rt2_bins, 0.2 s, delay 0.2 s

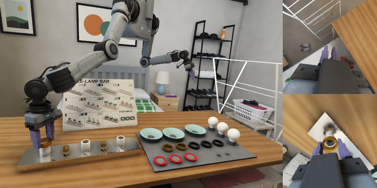R 22 -775 89, 0 0 -100, -15 99 0, 51. L 438 301 271, 48 13 -87, -4 -98 -17, 14. Base. Camera 558 -1138 446, -37 90 -26, 92 40 8

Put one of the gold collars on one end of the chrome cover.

0 128 128 125 128 128 128 132 128 128 128 128 128 128 217 128 128 128
